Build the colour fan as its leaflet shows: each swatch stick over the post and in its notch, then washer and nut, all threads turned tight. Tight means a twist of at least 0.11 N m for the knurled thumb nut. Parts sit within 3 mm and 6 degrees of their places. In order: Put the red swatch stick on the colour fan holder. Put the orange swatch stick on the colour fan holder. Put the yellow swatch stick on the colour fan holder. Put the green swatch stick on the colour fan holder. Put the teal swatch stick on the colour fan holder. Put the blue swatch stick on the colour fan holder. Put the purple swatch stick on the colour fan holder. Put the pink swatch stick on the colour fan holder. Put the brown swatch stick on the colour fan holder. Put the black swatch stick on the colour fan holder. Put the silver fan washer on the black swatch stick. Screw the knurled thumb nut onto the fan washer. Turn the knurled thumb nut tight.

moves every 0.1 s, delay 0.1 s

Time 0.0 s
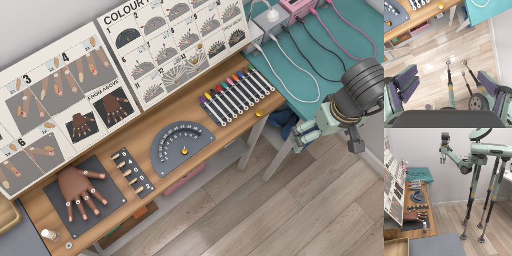C566 R578691329500600500597500524120e653672356

hold
B501502500
B504506500
B508513500
B511520500
B515526500
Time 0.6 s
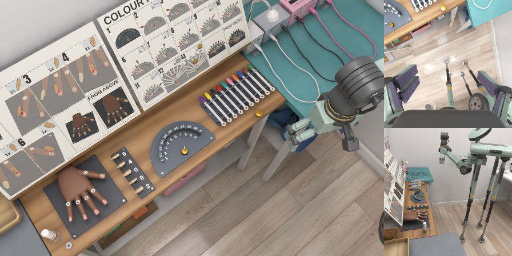C566 R572691330500600500597500524120e648672357

B518530500
B520534500
B522537499
B524540499
B524541500
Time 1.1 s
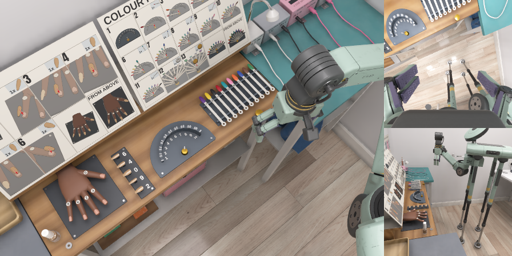C566 R551691337500600500597500524120e627672364

B524541500
B524540500
B522537500
B520534500
B518530499
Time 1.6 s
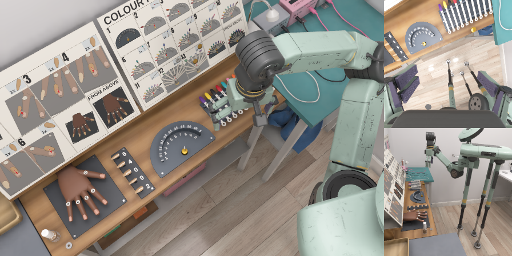C566 R528691344500600500597500524120e603672371

B515525500
B511520500
B508514500
B504507500
hold
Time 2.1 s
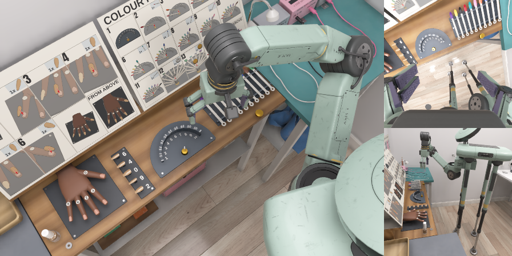C566 R517691347500600500597500524120e592672374

hold
hold
hold
hold
hold
R504504506500498500500
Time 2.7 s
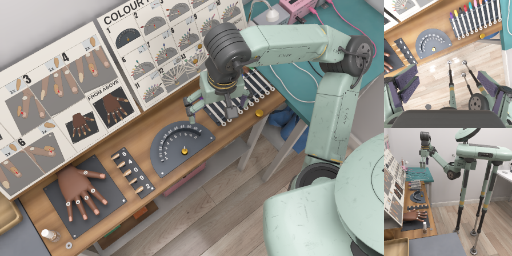C566 R517691347500600500597500524120e593672374

R510509515500496500500
R518516526500492500500e523519504
R524521535500489500500e533520500
R527523539500488500500e538520496
R528525541500487500500e540514490
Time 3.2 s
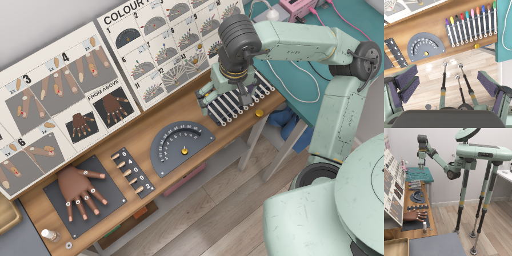C566 R527700362500600500592501539120e606682375

R528525541501487500500e541505483
R528524541501488500500e539499478
R525521536501489500500e531496479
R522518532501490500500e522501486
R516513523501493500500e513502492
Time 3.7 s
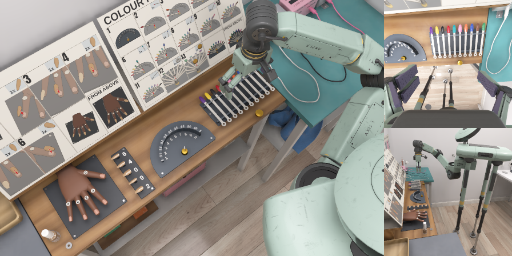C566 R541713382500600500581501559120e624684366

R509508513501496500500e507500494
R504503506e502498497
Re500498499
R499500500
hold
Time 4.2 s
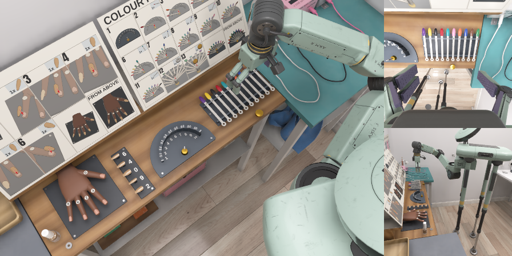C566 R544715386500600500579500561120e626684364

hold
R497507500500500500460
R495515501500500500460
R493521501499500500460
R492523501500500500460
R491525502500500500460
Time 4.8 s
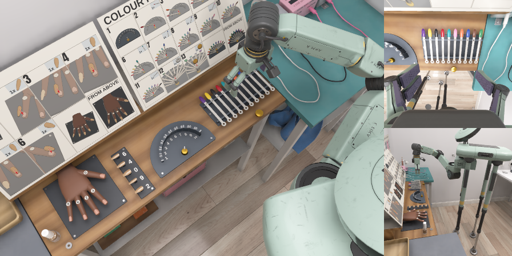C566 R541722386500600500579500561106e625687367

R491524502500500500460
R491524502500500500460
R492525501500500500460
R493525501500500501460
R493525501500500500460
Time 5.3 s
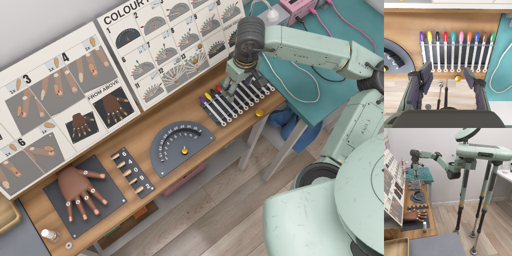C566 R536735387500600500579500561060e623693370

R495525501500500500460
R497524500501500500464
R499520500
R500515500e501504500
R500508500e502501499
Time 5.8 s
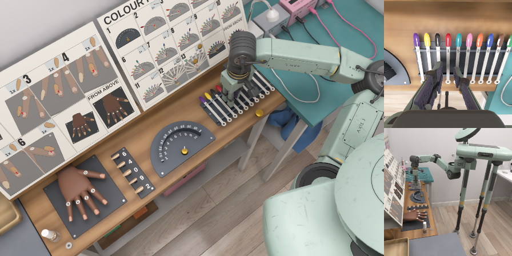C566 R535748387500600500579499561015e623698372

hold
hold
hold
hold
R500503500
R501507500
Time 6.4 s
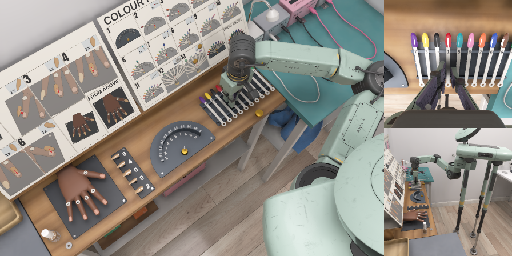C566 R535749387500600500579500561011e623698372

R501507500
R500506500
hold
hold
hold
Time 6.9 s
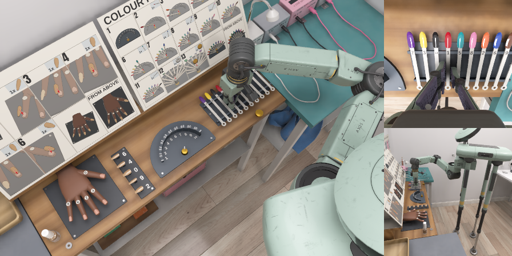C566 R535752387500600500579500561011e623700372

R500500500500500500489
hold
hold
hold
hold
hold
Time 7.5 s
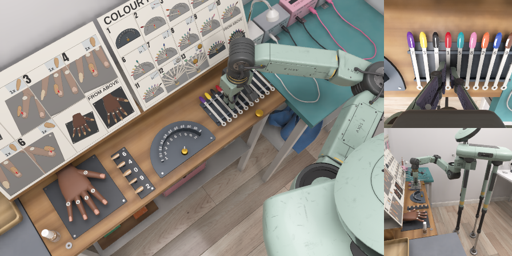C566 R535752387500600500579500561007e623700372

R500495500
R500487500
R496478496500497500500
R489473489500492500500
R481477483499486500500
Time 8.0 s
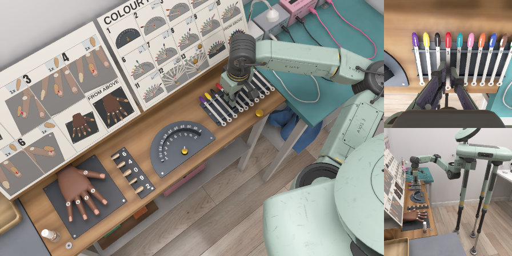C566 R533745386500600501577500564007e621696372

R476488478499483500500
R474497476500481500500
R474500475500481500500
R474501475500481500500
R474501476500481500500
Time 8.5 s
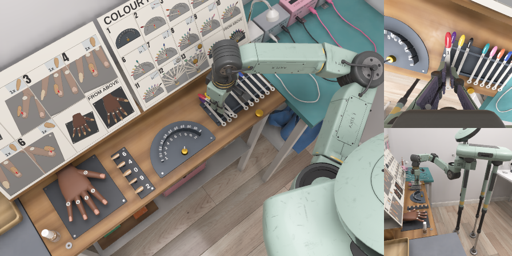C566 R520740374500600500552499585007e608694378

R474500476499480501500
R474500476499481501500
R474500475500481500500
R474500476500481500500
R474500475500481501500
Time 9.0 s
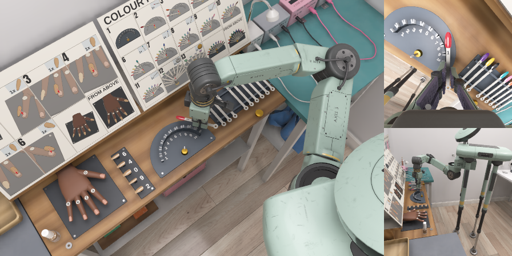C566 R506740360501600500518499598007e590694383

R475500476500482501500
R474500476500481500500
R473500476499481500500e464498501
R475501477499482500500
R479502479500484501500
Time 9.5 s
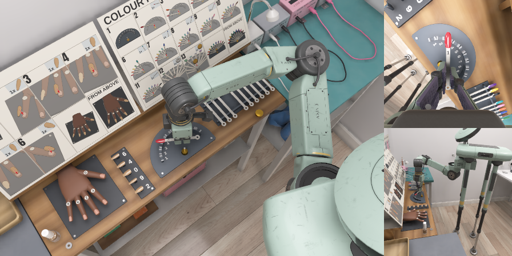C566 R492740347500600500483500598007e571694384

R484503484500488501500
R490505491500493500500
R495506496500496500500
hold
hold
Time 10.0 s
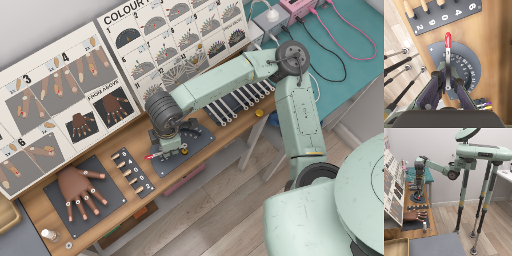C566 R486743341500600500466500594007e564695384

hold
R500500500
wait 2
R500501498
R500502497500499500500
R500504498
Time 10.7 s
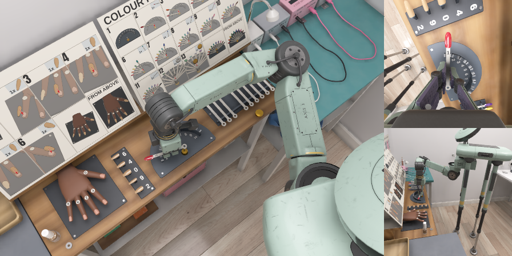C566 R486743340500600500466500594007e564695384

R500507500
R500512500
R500515500
R500514500
R500511500
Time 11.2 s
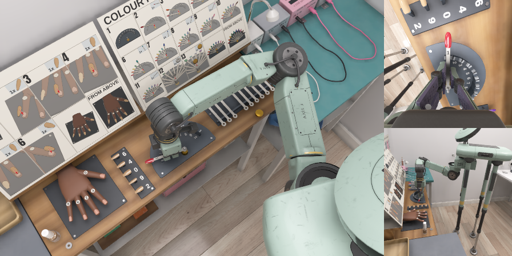C566 R486749340500600500466500594007e564698385

R500507500
hold
hold
R500500500500500500510
R500500500500500500503
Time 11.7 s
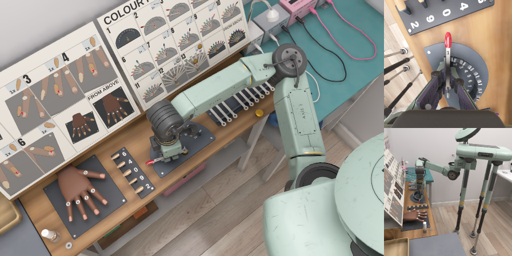C566 R486751340500600500466500594008e564699385

hold
hold
R500498500
R500492500
R501484501500501500500
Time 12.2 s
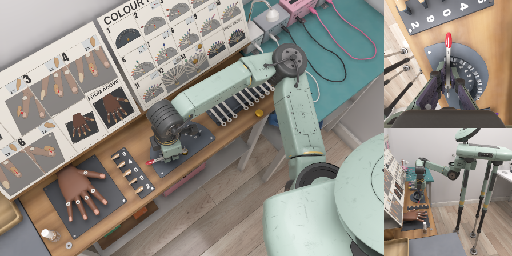C566 R486750340500600500466500594010e564698385

R508477508500505500500
R517474515500509500500
R525482523500514500500
R530493527500517500500
R531500528500518500500
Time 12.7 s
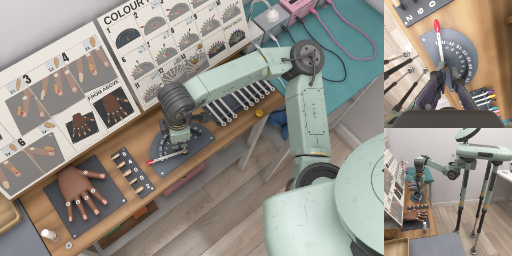C566 R496740349499600500485500599010e578694384

R532501529500518499500
R531500529500518499500
R531500529500519500500
R531500529500518500500e539500490
R532500529500518499500
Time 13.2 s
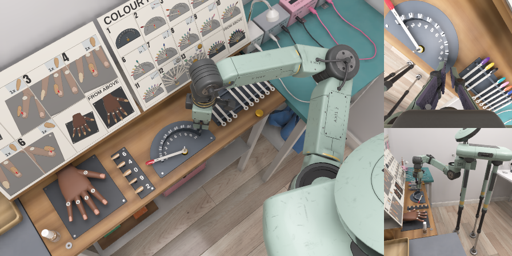C566 R513740365499600500520500598010e601696381

R532500528500518499500
R532500529500519499500
R531500529500518500500
R531500529500518500500
R532500529500518500500
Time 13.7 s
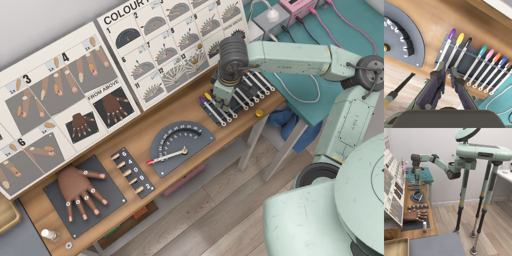C566 R530740381499600499552501585010e619698374

R532500529501518499500
R531501528501518499500
R530503527500518499500
R525512523500514500500
R517520516501510500500
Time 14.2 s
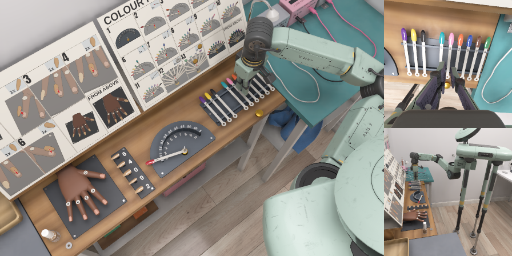C566 R546742396500600500576501565010e630700367

R508519508
R502514502
R500507499
hold
hold
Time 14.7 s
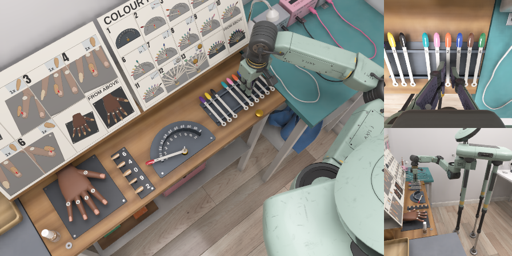C566 R549749398500600500579500561010e632703366

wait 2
R500504500
R500507500
R500508500
R500506501
hold
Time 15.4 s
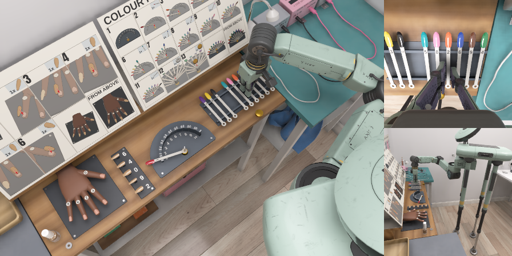C566 R549751398500600500579500561010e632704366

R500501500
hold
hold
R500500500500500500490
hold
hold
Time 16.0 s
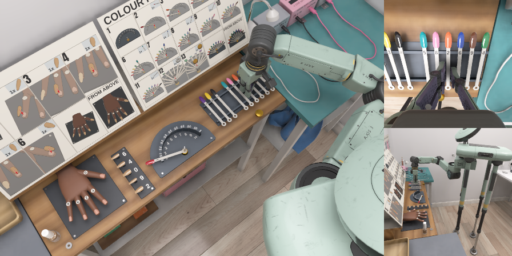C566 R549752398500600500579500561008e632705366

hold
hold
hold
R500499500
R500492500
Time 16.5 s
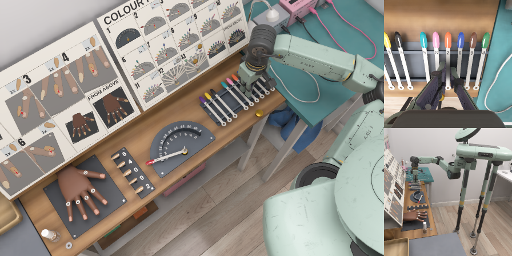C566 R549752398500600500579500561007e632704366

R499484499
R491476493500496500500
R481472484499491500500
R471480475500487499500
R464492469500484500500
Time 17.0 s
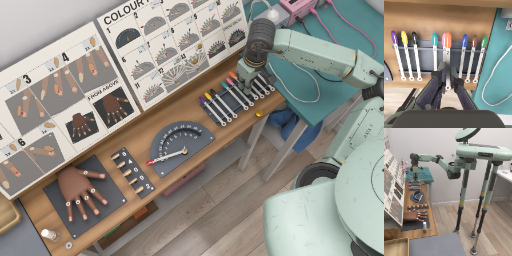C566 R543741393500600500573500568007e627698369

R461500467499483500500e472493516
R459501466499482500500
R461500467500483500500
R460500465500482501500
R460500466499483501500
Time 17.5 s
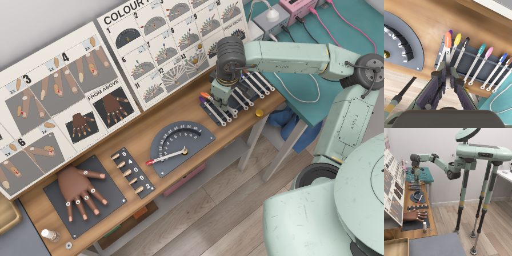C566 R522740375501600501548499588007e608695378

R460500466499483500500
R460500466500482500500
R461500467500482501500
R460500466500482501500
R461500468500483501500
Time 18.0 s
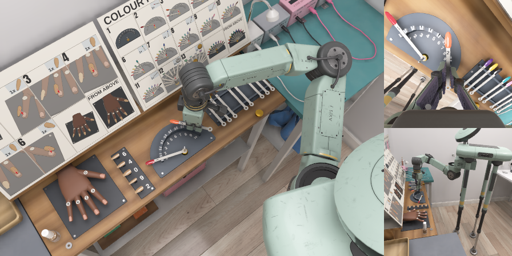C566 R500740356500600500516500599007e582693384

R467501472500486501500
R473503476499488501500
R482505484499492500500
R490506492500495500500
R496504497
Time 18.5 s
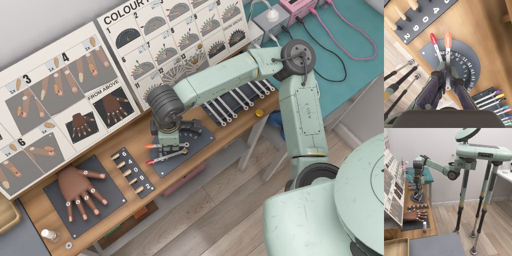C566 R486742344501600500494500600007e565693383

hold
hold
hold
hold
R500502500
R500504500
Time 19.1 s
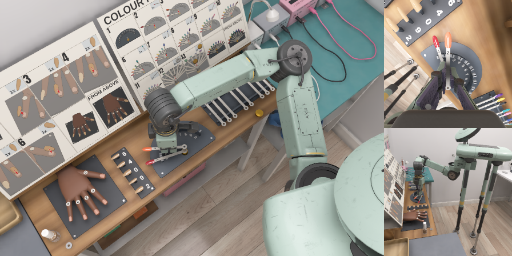C566 R485743343500600500493500600007e565693383

R500506500
R500508500
R500511500
R500513500
R500512500
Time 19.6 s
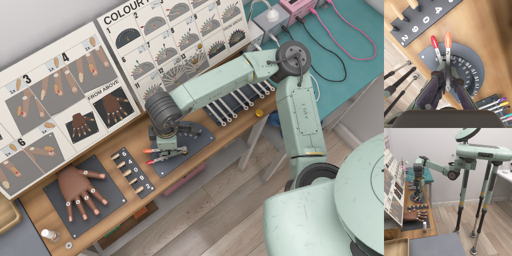C566 R485748343500600500493500600007e565696384

R500509500
R500504500
hold
hold
R500500500500500500510
R500500500500500500503
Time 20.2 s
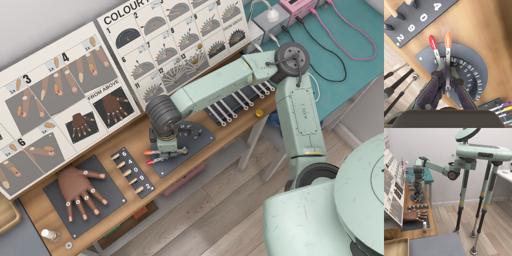C566 R485750343500600500493500600007e565697384

hold
hold
R500496500
R500489500
R504481504500503500500
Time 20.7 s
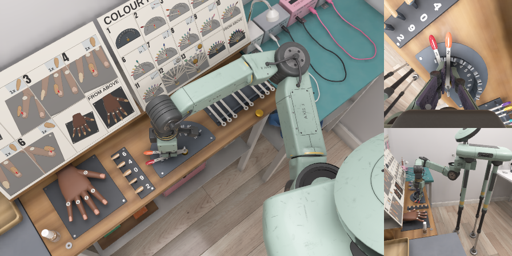C566 R485749343500600500493500600010e565696384

R511475510500508500500
R518479516500512500500e525486498
R523489520500516500500
R525498522499518500500
R526500524500518500500
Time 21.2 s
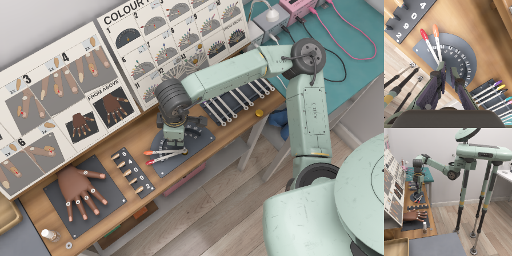C566 R494740351500600500513500599010e579691383

R526500524500518500500
R526500523500518499500
R526500524500518499500
R525500523500518500500
R526500523500518500500
